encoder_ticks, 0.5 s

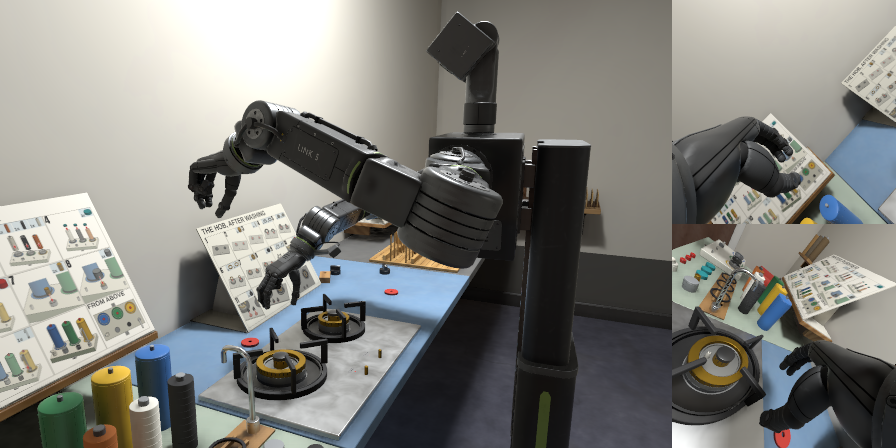R joints 66 17 -89 103 40 -53 40, 455 119 141, 8 10 -99, 57 82 12, 56, tips 13 6 105, 20 74 105, 6 75 105, -8 34 56, -18 33 50. L joints 96 103 -75 125 91 -51 11, 440 380 406, 34 -9 -94, -91 24 -35, 22, tips 13 -22 104, 20 -56 105, 5 -56 105, -8 -34 55, -18 -33 50. Torso joints 780. Base. Camera -47 1081 555, 35 -91 -21, -93 -36 0
2800,2244,1040,3222,2499,1445,2498,56,13,6,105,20,74,105,6,75,105,-8,34,56,-18,33,50,3139,3215,1198,3470,3086,1467,2174,22,13,-22,104,20,-56,105,5,-56,105,-8,-34,55,-18,-33,50,780,0,0,2048

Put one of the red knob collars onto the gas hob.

2847,2180,1025,2819,2998,1558,1850,55,13,6,105,20,72,105,6,73,105,-9,33,56,-18,33,50,3139,3216,1199,3471,3087,1466,2173,21,13,-22,104,20,-56,105,5,-57,105,-8,-34,55,-18,-33,50,780,0,0,2048
